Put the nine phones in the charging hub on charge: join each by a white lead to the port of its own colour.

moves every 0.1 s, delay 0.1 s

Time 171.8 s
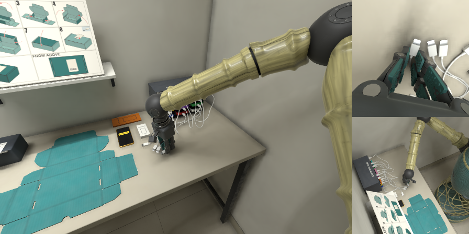C534 R495619377513599512434500575015e586506336

R529471501499513500500e527486481
R536467504499521500500e529486478
R540466506500528499500e527484476
R541466512500532499500e522484478
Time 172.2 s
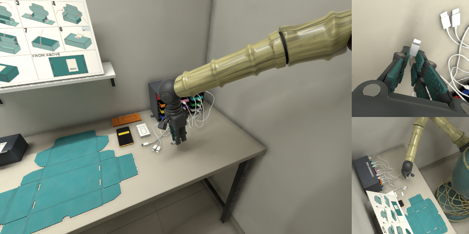C534 R509607378515599507458499591015e598499326

R540468518500534499500e517486481
R539470524500537499500e512489484
R539471528500539499500
R537473531500539499500
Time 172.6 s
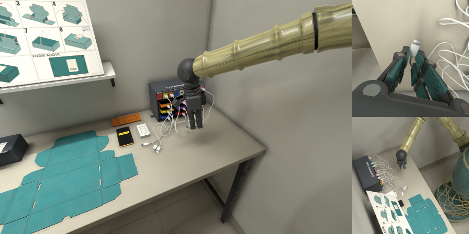C534 R527593388516599498512500599015e605494319

R534476535500538499500e499496497
R528481542500538499500e493502506
R522487548500537499500e485506514
R516492552501534499500e478509519
